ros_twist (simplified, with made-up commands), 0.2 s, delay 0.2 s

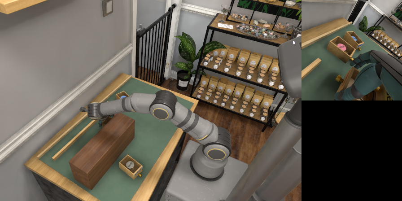R 601 -12 84, 20 -1 -98, -7 -100 0, 66, tips 12 0 105, 18 78 105, 3 78 106. Base. Camera 98 594 939, 29 -68 -68, -89 -45 7

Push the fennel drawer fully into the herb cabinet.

twist: {linear: {x: 0.039, y: -0.021, z: -0.024}, angular: {x: 0.15, y: 0.28, z: 0.64}}
gripper: {position: 0.066}
thumb: {thumb_x: 0.000, thumb_y: 0.000, thumb_z: 0.000}
index: {index_x: 0.000, index_y: 0.000, index_z: 0.000}
middle: {middle_x: 0.000, middle_y: 0.000, middle_z: 0.000}
cmd_vel: {linear: {x: 0.000, y: 0.000}, angular: {z: 0.00}}
